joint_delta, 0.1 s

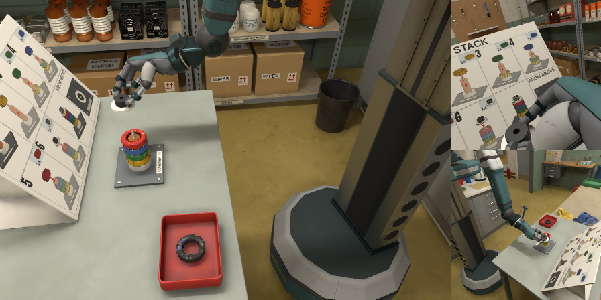R joints 12 81 85 -50 68, 724 -99 146, 71 42 -56, 51 -86 0, 15, tips 15 24 125, 15 65 126, 6 44 63. Torso joints 966. Camera 746 594 614, -26 -67 -69, -93 36 0

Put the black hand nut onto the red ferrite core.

R457494520486501485t501514497i502487497m500501499
